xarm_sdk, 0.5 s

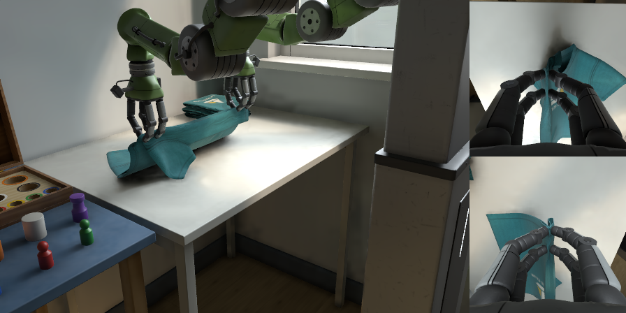R 538 -277 127, 0 1 -100, -100 0 0, 1, tips 18 -4 147, 18 12 147, -18 10 147, -18 -7 148. L 539 84 128, 1 0 -100, 100 0 1, 1, tips 19 6 146, 18 -10 147, -18 -10 147, -18 7 147. Base. Camera -290 725 455, 61 -71 -36, -77 -64 -3
right.set_servo_cartesian([538.4, -277.3, 126.7, -179.8, 0.4, -90.2])
right.set_gripper_position(5)
right.move_thumb(18.1, -4.3, 147.1)
right.move_index(18.4, 12.5, 147.0)
right.move_middle(-18.4, 9.7, 147.4)
right.move_ring(-18.4, -7.4, 147.8)
left.set_servo_cartesian([538.7, 84.2, 127.6, 179.7, -0.3, 90.0])
left.set_gripper_position(4)
left.move_thumb(18.5, 6.4, 146.3)
left.move_index(18.4, -10.2, 147.0)
left.move_middle(-18.4, -9.6, 147.2)
left.move_ring(-18.4, 6.8, 147.0)
base.move(0.0, 0.0, 0.0)

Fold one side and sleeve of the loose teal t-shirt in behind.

right.set_servo_cartesian([545.1, -278.4, 171.7, -180.0, 0.4, -90.2])
right.set_gripper_position(0)
right.move_thumb(18.2, 30.7, 121.6)
right.move_index(18.4, -35.4, 110.3)
right.move_middle(-18.4, -38.8, 107.9)
right.move_ring(-18.4, 40.2, 107.2)
left.set_servo_cartesian([546.5, 85.0, 173.3, 179.9, -0.3, 89.9])
left.set_gripper_position(0)
left.move_thumb(18.5, -26.7, 122.7)
left.move_index(18.4, 37.0, 109.2)
left.move_middle(-18.4, 38.0, 108.7)
left.move_ring(-18.4, -39.0, 108.5)
